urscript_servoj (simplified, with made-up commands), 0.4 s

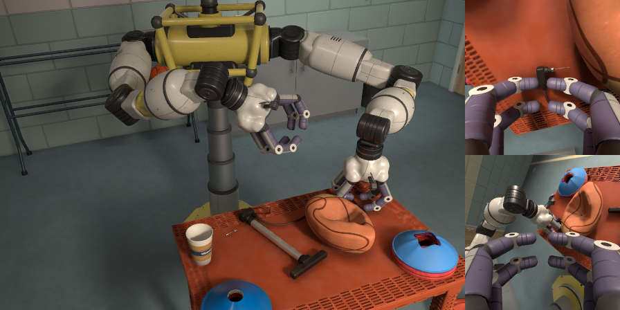R joints 79 -6 -56 62 -82 78 -75, 704 330 1048, -22 75 -62, 64 -37 -67, 24, tips 29 -25 211, 29 25 210, -29 25 210, -29 -24 210. L joints 61 62 -64 98 -99 97 -57, 641 572 721, -11 0 -99, 1 -100 0, 15, tips 29 20 210, 29 -20 210, -29 -17 210, -29 25 210. Torso joints 546. Camera 1855 216 1639, -86 -7 -50, -6 100 -4
right: servoj([1.3709, -0.1001, -0.9740, 1.0803, -1.4309, 1.3528, -1.3104])
right: rq_move(225)
right: set_thumb([0.029, -0.025, 0.211])
right: set_index([0.029, 0.025, 0.210])
right: set_middle([-0.029, 0.025, 0.210])
right: set_ring([-0.029, -0.024, 0.210])
left: servoj([1.0695, 1.0891, -1.1177, 1.7036, -1.7311, 1.6944, -1.0009])
left: rq_move(237)
left: set_thumb([0.029, 0.020, 0.210])
left: set_index([0.029, -0.020, 0.210])
left: set_middle([-0.029, -0.017, 0.210])
left: set_ring([-0.029, 0.025, 0.210])
set_torso([0.546])

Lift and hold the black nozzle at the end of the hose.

right: servoj([1.3712, -0.1006, -0.9740, 1.0788, -1.4308, 1.3530, -1.3111])
right: set_index([0.029, 0.025, 0.211])
right: set_middle([-0.029, 0.025, 0.211])
right: set_ring([-0.029, -0.025, 0.211])
left: servoj([1.0685, 1.0853, -1.1203, 1.6973, -1.7301, 1.6974, -1.0036])
left: rq_move(232)
left: set_thumb([0.029, 0.023, 0.210])
left: set_index([0.029, -0.021, 0.210])
left: set_middle([-0.029, -0.009, 0.210])
left: set_ring([-0.029, 0.026, 0.211])
